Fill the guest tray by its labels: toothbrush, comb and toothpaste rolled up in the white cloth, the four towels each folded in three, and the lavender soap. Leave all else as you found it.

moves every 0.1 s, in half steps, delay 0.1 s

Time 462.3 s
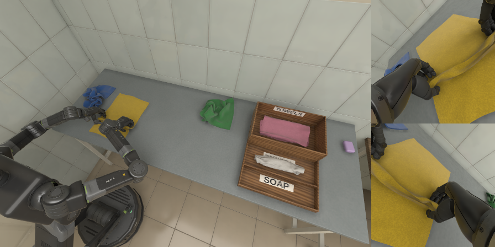C558 R381743407498600503532498595027t515525624i521568625m504568626r488569622l472570609e422711320 L333743427504600501451502413024t516469622i521432625m504428625r487431622l472429609e244718393

Rt500505499i500497499m500498499r500493500l500493500 Li500505499r500503500l500503500
Rt501511498i500494499m500497499r500493500 Lt500497500m500503500r500503500l500503500
Rt501512497i500494498m500497498r500494500l500495500 Lt499501501m500502500r500503500l500503500
Ri500495499m500497499 Lm500502500r500503500l500503500
Rt501508498i500495499m500496500r500498500l500498500 Lt500499500i500502500m500503500r500503500l500503500
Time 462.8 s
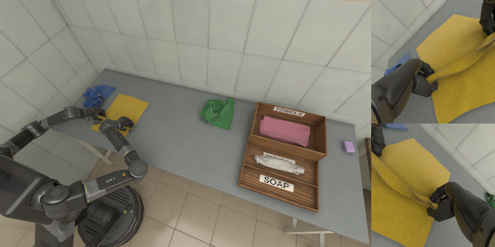C558 R381743407498600503532498595013t516535623i521562624m504565624r488561622l472563609e422711320 L333743427504600501451502413011t516461621i521437623m504433624r487435622l472433609e244718393

Rt501508498m500497500 Lt500497499i500503500m500503500
Rt501510497i500494498m500496499r500498500l500498500 Lt500494499i500504500m500503500r500502500l500502500
Rt501510497i500494498m500496499r500498500l500498500 Lt500494498i500504499m500503499
Ri500493498r500498500 Lt500494498i500504499r500502500l500502500
Lt500494498i500505499m500503500r500502500l501503500
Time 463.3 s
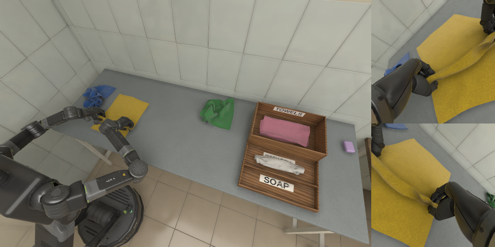C558 R381743407498600503532498595008t516538622i521560624m504562624r488559622l472561609e422711320 L333743427504600501451503413006t516459621i521440624m504436624r487438622l472436609e244718393

Rt501510497m500497499r500498500l500499500 Lm500503500
Rm500497499
Ri499493498l500499500 Lt500493498i500505499m500503499r500502500l500501500
Rt501510496m500496499l500499500
Rr500499500 Li499506498m500503499l500501500
Rt501511496l500499500 Lt500492497m500504499r500501500l500501500
Rr500499500 Lr500501500
Ri500492498 Ll500501500
Li500507498
Rr500499500l501499500
Rm500496499 L497500499
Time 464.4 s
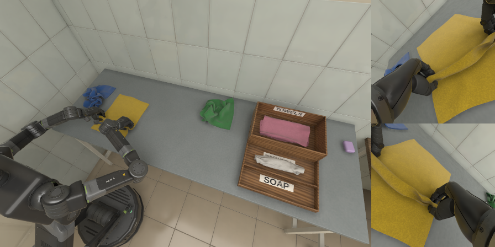C558 R381743407498600503532498595006t516538623i521559625m504559625r488556622l473557609e422711320 L333743427504600501451503413004t516458622i521440624m504438624r487443622l473441609e244718393

Rt501512496 Lr500501500
hold
Ri499492498r500499500
Rl500499500
hold
R499498498t501513496i499491497m500496499r500498499 L499498498
R499492498 L499492498
R499488498e504490501 L500488500e499490504
R499486498t501513495i500491497m500496499r500498500l500499500 L500484500e500488506
R499484498t501513495 L497484499
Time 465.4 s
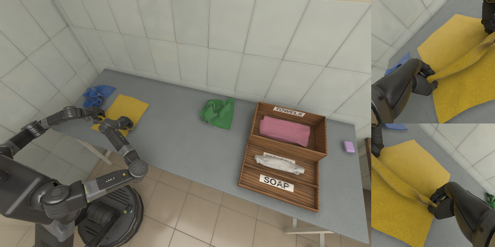C558 R381742407498600503532498595005t516538623i520559625m504558625r487555622l473556609e423709321 L333742427504600501451502413004t516458622i521440624m504439624r487443622l473441609e244716394

R500484500i500490497 L497486497
R501480502 L500480500
R501474502t501514495m501496498l500499500 L501476502500498500500
R501470502500498500500 L501472502
R501468504 L501470502500498500500
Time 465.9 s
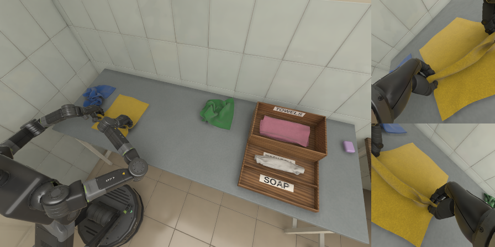C558 R381737407498600503532498595005t516538623i521558625m504558625r487554622l473555609e423707322 L333737428504600501452502412004t516458622i521440624m504439624r487443622l473441609e245714395

R501470504500498500500 L501468502500498500500
R501470504500498500500r500498500 L501468502
R501470504500498500500 L501470502500498500500
R501470504500498500500 L501470502
R501470504r500499499 L501470502500498500500
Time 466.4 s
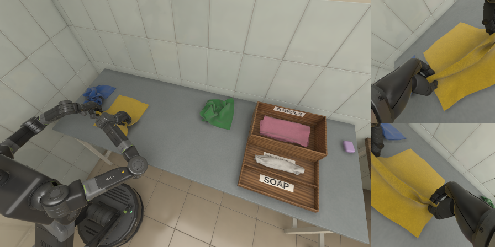C558 R382730408498600503530498595005t516538623i521558625m504558625r487553622l473555609e423704324 L334730429504600500454502411004t516458622i521440624m504439624r487443622l473441609e247711397

R501468504502498499500 L498470501500498500500
R501476502 L500476500
L500486500
R499496498
R499496498
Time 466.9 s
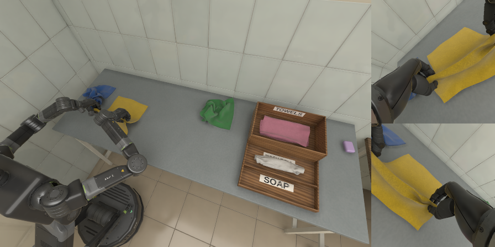C558 R382724409498600503529497596005t516538623i521558625m504557625r487553622l473555609e423702325 L334724429504600501454502411004t516458622i521440624m504439624r487443622l473441609e249709398

hold
hold
hold
R502478506502500499500 L501478504502498499500
R505460511504498499500 L503460510506498498500
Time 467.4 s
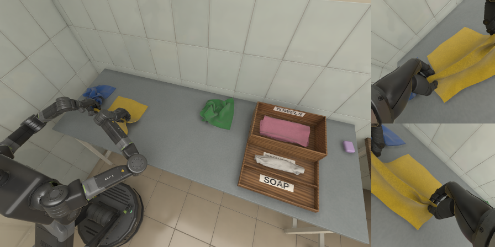C558 R382723410498600504529497596005t516538623i521558625m504557625r487553622l473555609e423701326 L334723430504600501455503411004t516458622i521440624m504439624r487443622l473441609e249708399

R507450515506498498500e502472512 L504450513
R505452515506500498500 L504450513505500496500
R505450515506500498500 L504450513505500496500
R505450515506498498500 L504452513506498498500e509470510
R505450515506498498500 L504450513506498498500
